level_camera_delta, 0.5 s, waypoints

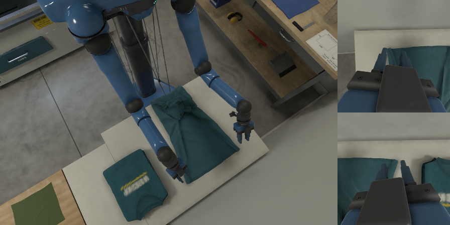R 83 1055 -33, 44 77 -47, -73 0 -69, 36. L 427 1054 170, 21 77 -61, -94 0 -33, 36. Base. Camera 1243, 0 95 30, 100 0 0

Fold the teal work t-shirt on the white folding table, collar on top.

R502605498500501500500 L501605498500499500500 B500500500
